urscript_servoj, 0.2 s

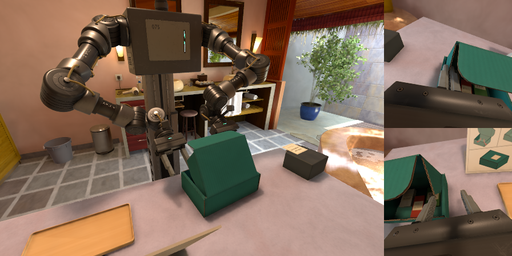R joints 58 31 -118 107 38 -69 -108, 549 -148 112, 81 8 -58, 12 -99 3, 60. L joints 67 9 -114 97 -66 -89 3, 561 86 132, 89 4 -46, 6 -100 3, 2. Torso joints 870. Base. Camera 983 -332 455, -82 43 -39, 47 88 -1
servoj([1.0099, 0.5430, -2.0563, 1.8661, 0.6571, -1.2055, -1.8811]) # right
rq_move(116) # right
servoj([1.1709, 0.1502, -1.9824, 1.6896, -1.1600, -1.5451, 0.0450]) # left
rq_move(251) # left
set_torso([0.870])
set_base([0.000, 0.000, 0.0000])

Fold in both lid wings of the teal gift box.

servoj([1.0187, 0.7099, -1.8263, 1.9346, 0.0663, -1.0202, -1.6687]) # right
rq_move(102) # right
servoj([1.1787, 0.1493, -1.9984, 1.6905, -1.1509, -1.5392, 0.0581]) # left
rq_move(254) # left
set_base([0.000, 0.000, -0.0001])
